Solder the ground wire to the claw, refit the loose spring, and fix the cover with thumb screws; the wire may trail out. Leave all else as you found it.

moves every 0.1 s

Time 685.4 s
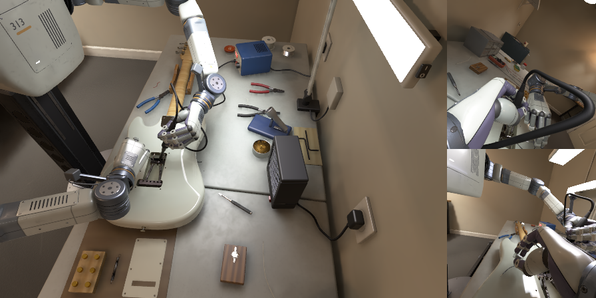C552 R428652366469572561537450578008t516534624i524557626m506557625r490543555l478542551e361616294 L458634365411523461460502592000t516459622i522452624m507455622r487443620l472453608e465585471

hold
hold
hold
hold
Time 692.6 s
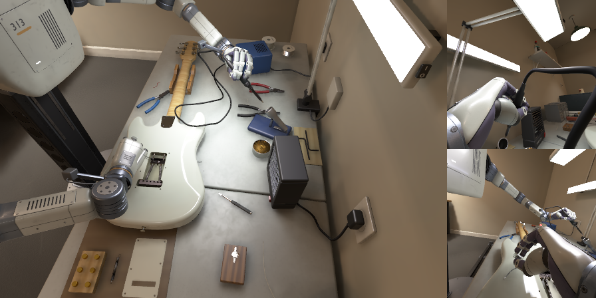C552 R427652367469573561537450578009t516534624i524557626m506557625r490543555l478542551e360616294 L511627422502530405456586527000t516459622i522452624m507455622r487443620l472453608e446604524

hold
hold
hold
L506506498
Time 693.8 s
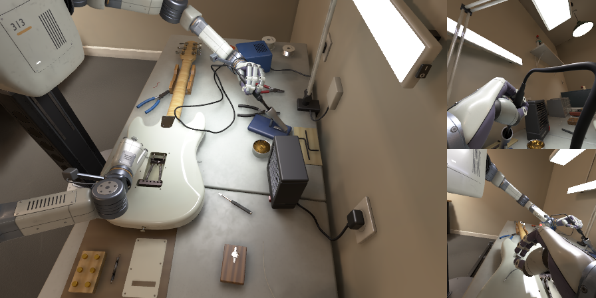C552 R427652367469573561537450578008t515534624i524557626m506557625r490543555l478542551e360616294 L522638416501531405455585527000t516459622i522452624m507455622r487443620l472453608e453610509

hold
hold
hold
hold
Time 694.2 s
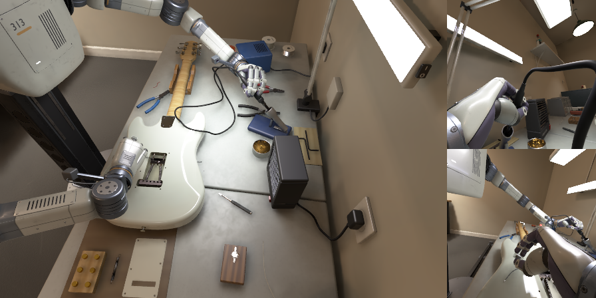C552 R427652367469573561537450578008t515534624i524557626m506557625r490543555l478542551e360616294 L523639416501531405455585527000t516459622i522452624m507455622r487443620l472453608e453611507

hold
hold
hold
L501500500
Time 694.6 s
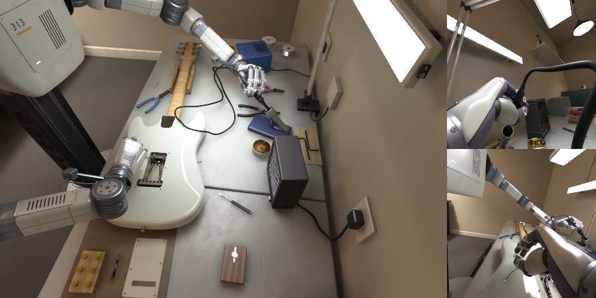C552 R427652367469572561537450578008t515534624i524557626m506557625r490543555l478542551e360616294 L523639416502531405455585527000t516459622i522452624m507455622r487443620l472453608e453611507

L503502499
L504503498
L504504497
L504504498
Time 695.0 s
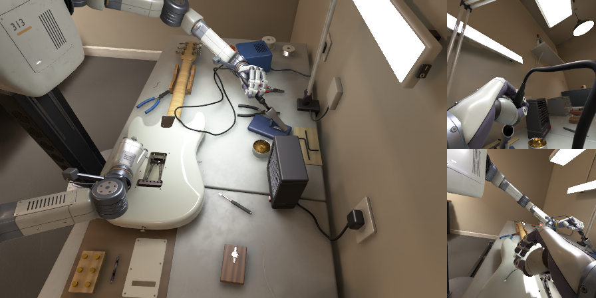C552 R427652367469572561537450578008t515534624i524557626m506557625r490543555l478542551e360616294 L524640415502531405455585527000t516459622i522452624m507455622r487443620l472453608e454611505

L504504498
Rt502511496m499494497 L504504498
L500500500
hold
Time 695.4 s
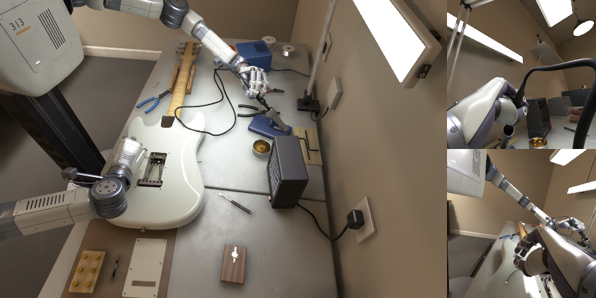C552 R427652367469573561537450578008t516534624i524557626m506557625r490543555l478542551e360616294 L525640415502531405456585527000t516459622i522452624m507455622r487444620l472453608e454612504

hold
hold
hold
hold
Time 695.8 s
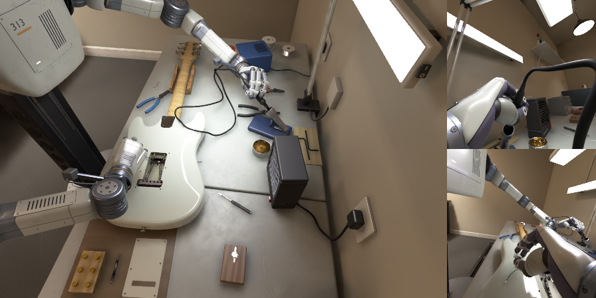C552 R427652367469572561537450578008t516534624i524557626m506557625r490543555l478542551e360616294 L525640415502531405455585527000t516459622i522452624m507455622r487444620l472453608e454612504

hold
L498500501t501464479r502506498l501503499
L496499501
hold
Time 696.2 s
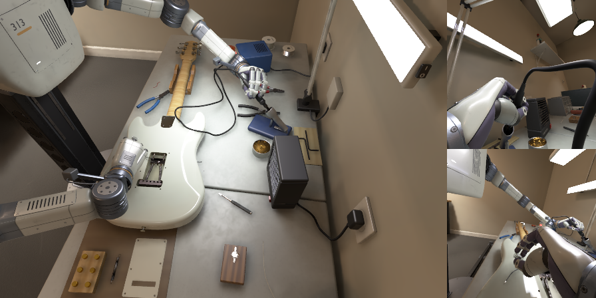C552 R427652367469572561537450578008t516534624i524557626m506557625r490543555l478542551e360616294 L524640415502531405455585527000t516459622i522452624m507455622r488443620l472453608e454612505

L498499501
hold
hold
Rt500511497m500495498
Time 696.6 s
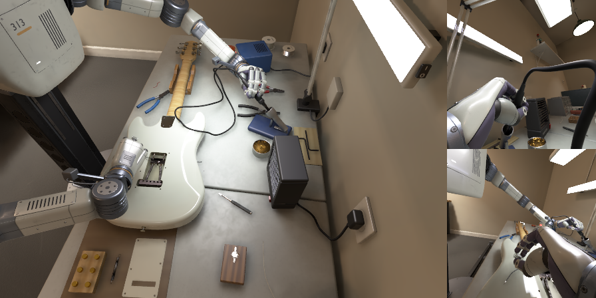C552 R427652367469572561537450578008t516534624i524557626m506557625r490543555l478542551e360616294 L524640415502531405455585527000t516459622i522452624m507455622r489443620l472453608e453612506

L501500500
L503502499
L504503497
L504504497
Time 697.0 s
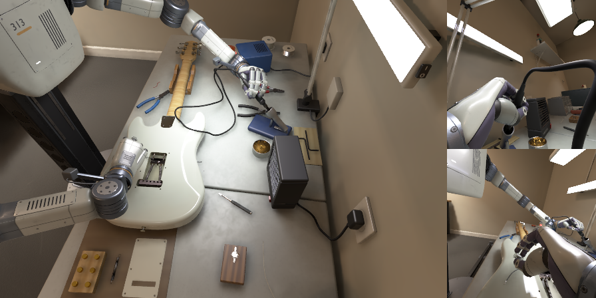C552 R427652367469572561537450578009t515533624i524557626m506557625r490543555l478542551e360616294 L524641415502531405455585527000t516459622i522452624m507455622r489443620l472453608e454612505

L504504497
L505504498
L505504497
L504503497
